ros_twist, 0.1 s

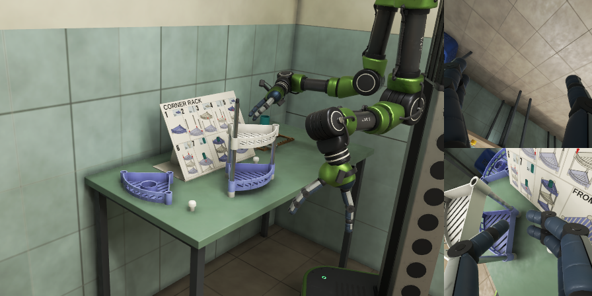R 509 -158 218, 56 56 -61, 40 -83 -39, 23, tips 0 -21 145, 12 19 146, -12 19 146. L 245 489 148, 22 24 -94, -97 -8 -25, 126, tips 0 75 145, 12 -74 147, -12 -74 147. Base. Camera 314 1475 660, 18 -92 -34, -98 -21 5

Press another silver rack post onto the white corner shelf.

right_twist: {linear: {x: -0.004, y: -0.222, z: -0.088}, angular: {x: -0.25, y: 0.62, z: -0.58}}
right_gripper: {position: 0.022}
right_thumb: {thumb_x: 0.000, thumb_y: 0.000, thumb_z: 0.000}
right_index: {index_x: 0.000, index_y: 0.000, index_z: 0.000}
right_middle: {middle_x: 0.000, middle_y: 0.000, middle_z: 0.000}
left_twist: {linear: {x: 0.000, y: 0.000, z: 0.000}, angular: {x: 0.00, y: 0.00, z: 0.00}}
left_gripper: {position: 0.126}
left_thumb: {thumb_x: 0.000, thumb_y: 0.000, thumb_z: 0.000}
left_index: {index_x: 0.000, index_y: 0.000, index_z: 0.000}
left_middle: {middle_x: 0.000, middle_y: 0.000, middle_z: 0.000}
cmd_vel: {linear: {x: 0.000, y: 0.000}, angular: {z: 0.00}}
